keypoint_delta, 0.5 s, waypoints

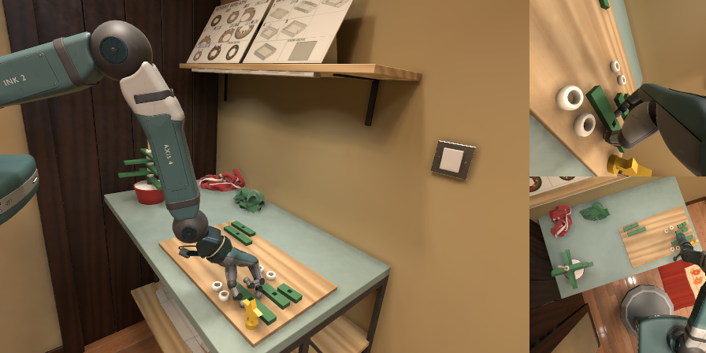R 3 494 577, 32 88 -36, 75 0 67, 19, tips 16 24 124, 15 71 125, 6 44 74. Base. Camera 520, 2 30 95, 100 -8 0

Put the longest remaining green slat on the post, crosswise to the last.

R500500500507500506493500494t499504500i499493500m500500499 B500500500
